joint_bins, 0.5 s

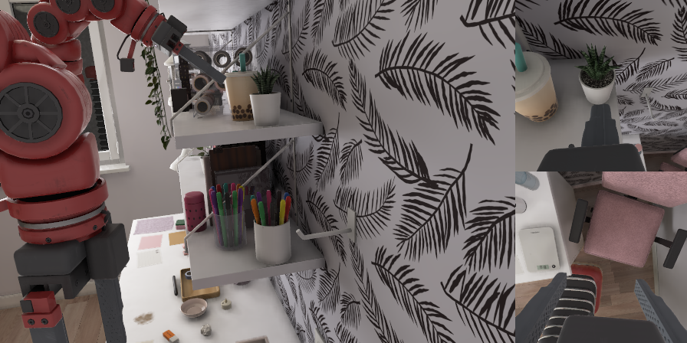R joints 48 37 -29 5 20 -40 20, 655 -169 1285, 0 0 -100, 0 -100 0, 80. L joints 64 33 -33 18 -6 -38 19, 725 319 1521, 76 16 -63, 26 -96 7, 0. Torso joints 881. Camera 824 -449 1539, -4 96 -26, 100 3 -6

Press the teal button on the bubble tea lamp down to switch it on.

128 128 128 128 128 128 128 255 120 127 137 126 81 136 123 1 128
